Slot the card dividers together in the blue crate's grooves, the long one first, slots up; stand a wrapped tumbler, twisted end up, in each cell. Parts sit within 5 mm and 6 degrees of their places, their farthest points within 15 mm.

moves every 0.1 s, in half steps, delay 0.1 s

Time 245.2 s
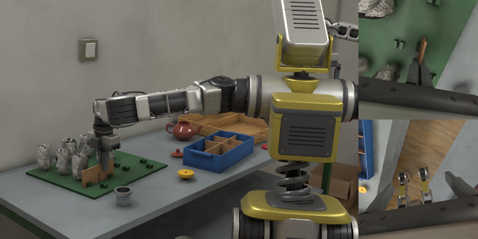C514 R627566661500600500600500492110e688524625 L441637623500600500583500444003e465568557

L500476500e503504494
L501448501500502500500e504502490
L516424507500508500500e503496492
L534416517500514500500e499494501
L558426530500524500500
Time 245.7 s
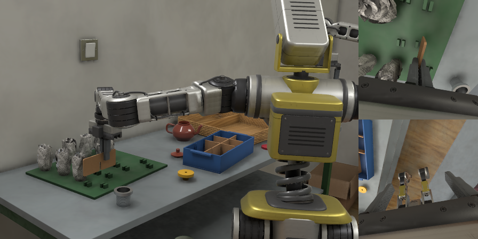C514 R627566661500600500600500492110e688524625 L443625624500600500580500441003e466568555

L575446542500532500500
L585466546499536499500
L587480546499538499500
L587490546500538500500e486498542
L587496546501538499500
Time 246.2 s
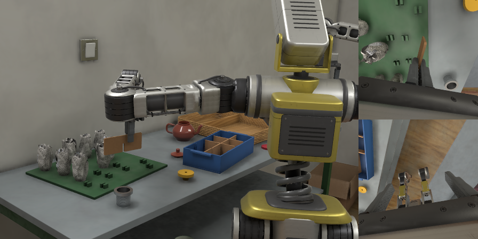C514 R627566661500600500600500492110e688524625 L464614635500600500558500419003e463565562

L586496547501538499500
L586498547500538500500
L587498549500538500500
L587498546499538499500
L587496546500538497500
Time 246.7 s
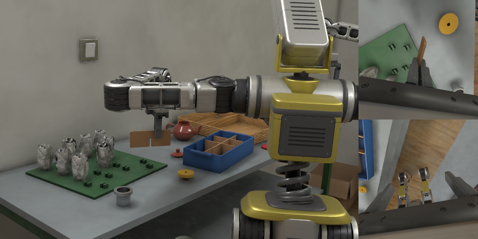C514 R627566661500600500600500492110e688525625 L488613648500600500526500403003e460562579

L587496546501536499500
L586498547500536500500
L586498547500538500500e522482594
L586498547501538499500e528478594
L586498547501538499500
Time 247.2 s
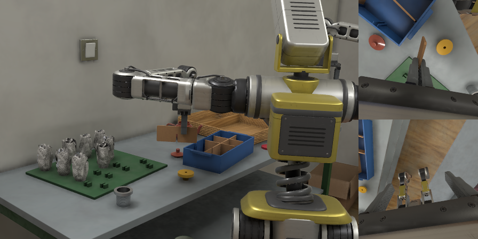C514 R627566661500600500600500492110e688524625 L511612660500600500491500400003e462558604

L587500546500538500500
L587502546500538500500
L586510544501536499500
L582518543501534499500
L562528534501528499500
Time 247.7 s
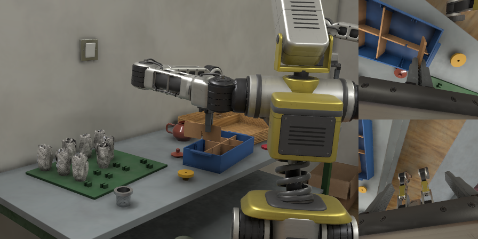C514 R627566661500600500600500492110e689524625 L535614672500600500457500410003e474555629

L539532523500518500500e532504536
L518522510500508500500
L506508503
hold
hold
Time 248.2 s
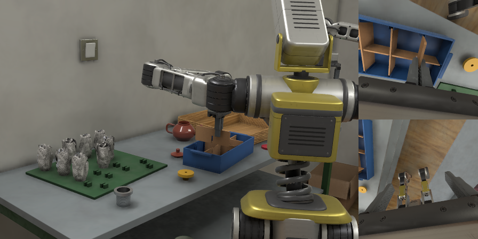C514 R627566661500600500600500492110e689524625 L543619677500600500447500415003e482556638

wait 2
L500512500
L501524499
L501530499
L500532500
L500542500
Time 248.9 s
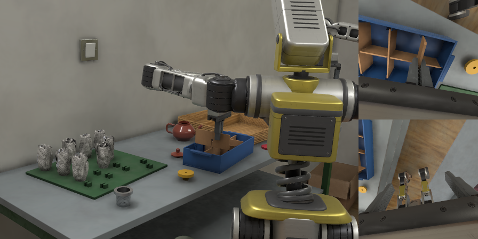C514 R627566661500600500600500492110e689524625 L543623676500600500447500415003e483557638

L500554500
L500558500
L499554499
L499544499
L500534500
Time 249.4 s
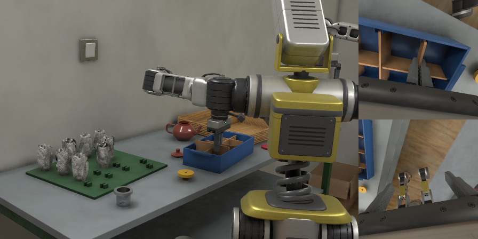C514 R627566660500600500600500492110e689524625 L543635676500600500447500415003e484563639

L500516500
L500500500
hold
hold
hold
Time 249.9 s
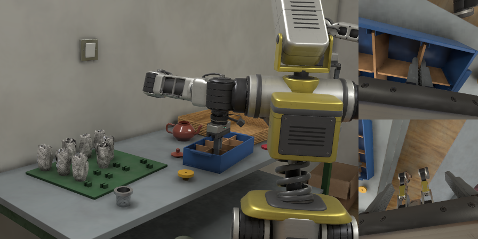C514 R627566661500600500600500492110e689524625 L543639676500600500447500415003e484564639

L500500500500500500519
hold
hold
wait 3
L500476500
L500448500
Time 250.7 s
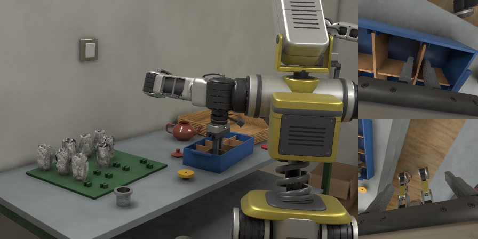C514 R627566661500600500600500492110e689524625 L543639676500600500447500415022e484564639

Re501500499 L494420500500496500500e487462490
L487408498499490499540e485456484
L475424497499478496540
L462452498499468496540
L455474500497462494516
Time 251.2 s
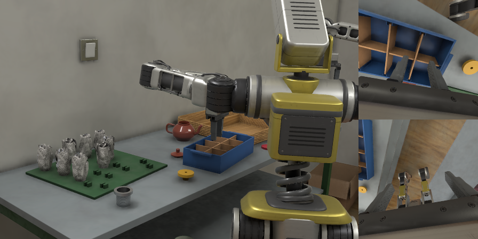C514 R627566661500600500600500492110e688524625 L540620676501600500455501411058e480556635

L455484500497462494500
L456492498499462496500
L456496498499462496500
L456498498499462496500
L455498500500462494500
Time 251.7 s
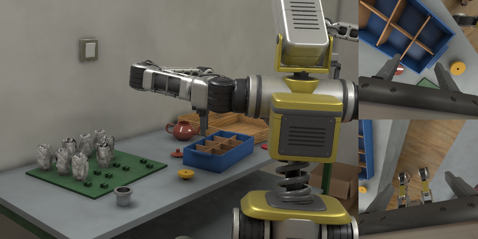C514 R627566661500600500600500492110e688524625 L528615676506600500488500401074e472556626

L455498500500464494500
L455498500500464494500
L455500500500462494500
L455498500501462496500
L455498500503462494500
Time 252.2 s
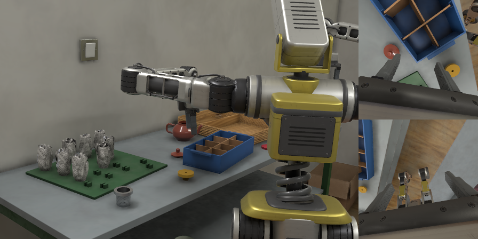C514 R627566661500600500600500492110e688524625 L516615676511599503524500403074e467557616

L455498500503462494500
L455498500503464494500
L455498500503464497500
L453500501503462497500
L455498502504462496500
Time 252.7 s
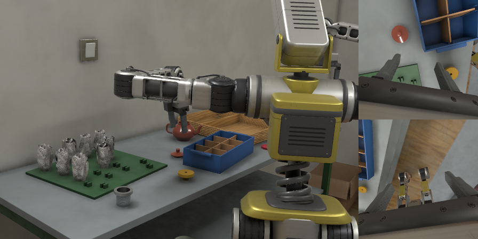C514 R627566661500600500600500492110e688524625 L503614676514599510556500417074e463559606

L453498501504462496500
L453498501504464496500
L453498501504464496500
L453498501503462497500
L452498500504462499500
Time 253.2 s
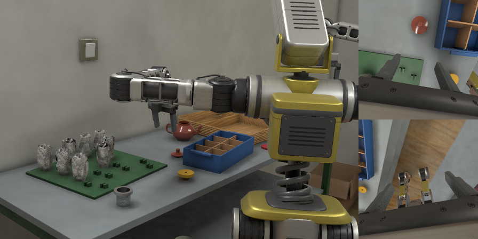C514 R627566661500600500600500492110e688524625 L491614676513597518581500441074e461560598

L453498501506462497500
L453498501506462497500
L450498501506464500500
L450498501506464500500
L452498500506462500500
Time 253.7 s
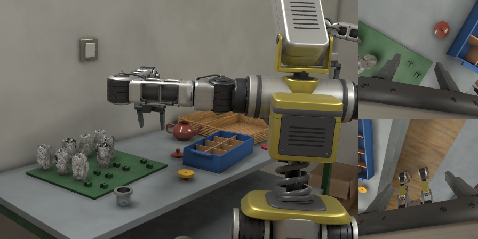C514 R627566661500600500600500492110e688524625 L478613676507596526596500473074e460560591

L452498500506462500500
L452498500506462500500
L452498500506462500500
L449498500506464500500
L449498500506464500500
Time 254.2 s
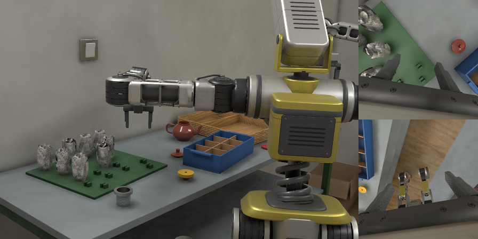C514 R627566661500600500600500492110e688524625 L465613676497595532600500509074e460560587

L451500498506462503500
Re500498500 L451500498506462503500e500508497
L451500498506462503500
L451500498506462503500
L452504497503462503500
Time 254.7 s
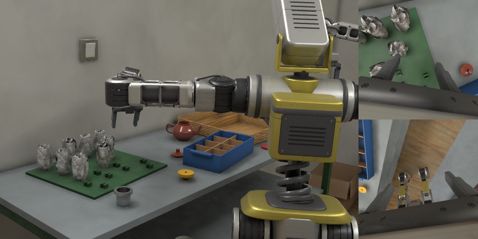C514 R627566661500600500600500492110e688524625 L451612676484593534590500543074e460561585

L451504498504464504500
L452506497504466504500
L460510497503470503500
L472512500503478503500
L486508500501488501500
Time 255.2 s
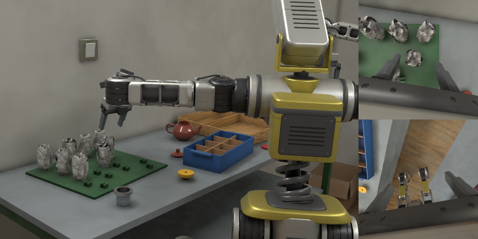C514 R627566661500600500600500492110e689524625 L438614675471591530572500570074e460561587

L496504499
hold
hold
L500516500
L499534499500502500500
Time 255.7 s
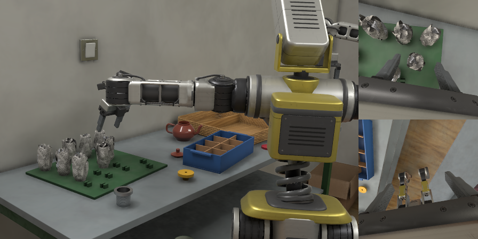C514 R627566661500600500600500492110e689524625 L436615675469591529568500573074e460561588

L499542499
L500540500
L500538500
L500534500
L500520500
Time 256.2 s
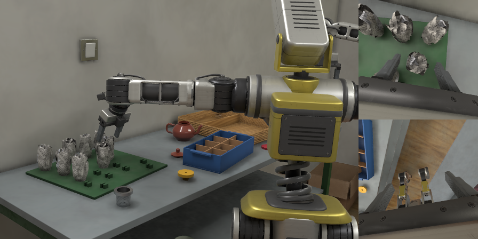C514 R627566661500600500600500492110e689524625 L436626675469591529568500573074e460561589

L500506500
hold
L501500499500500500474
hold
hold
hold
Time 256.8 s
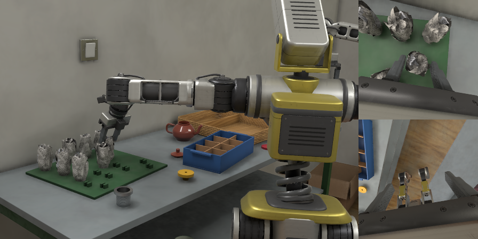C514 R627566661500600500600500492110e689524625 L436628675469591529569500573053e460561589

hold
L500500500500500500494
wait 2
L500476500
L501450501
L517426506500504500500
L537414512500508500500
L563424522500516500500
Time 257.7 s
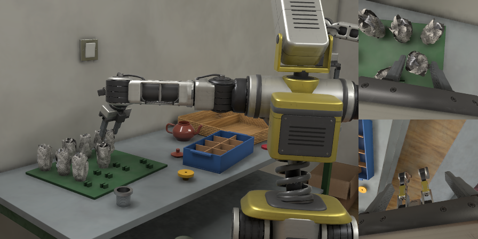C514 R627566661500600500600500492110e688524625 L438618675469591529569500572053e460560588

L585446529500522500500
L597468533500524500500
L603480533501524499500
L606492533501526499500
L606498533500526500500
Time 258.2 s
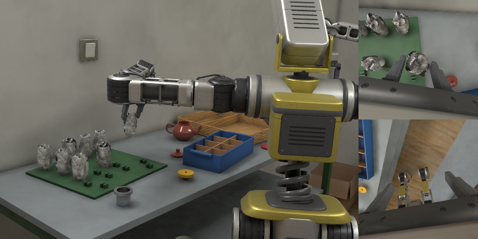C514 R627566661500600500600500492110e688524625 L460605683475591535582500558053e460559593

L604500535500526500500
Re501500499 L606500533500526500500e512490555
L606498533500526500500
L606496533500526500500
L606500533499526499500
